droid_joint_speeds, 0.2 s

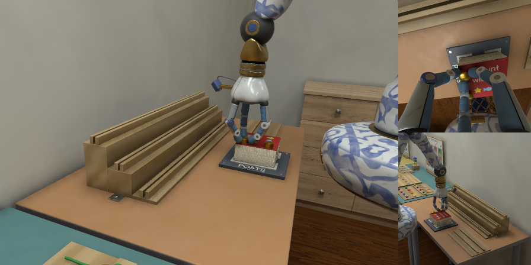R joints -19 23 -14 130 12 28 125, 406 40 77, 1 1 -100, -65 -76 -1, 19, tips 0 -18 146, 15 8 146, -16 8 146. Torso joints 498. Base. Camera 277 701 301, 34 -89 -31, -93 -37 5

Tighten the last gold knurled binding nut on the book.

[-0.39, 0.07, -0.48, -0.01, 0.47, 0.10, 1.52, 0.97, 0.000, 0.000, 0.000, 0.000, 0.000, 0.000, -0.006, 0.005, 0.000, 0.000, 0.000, 0.000, 0.00]
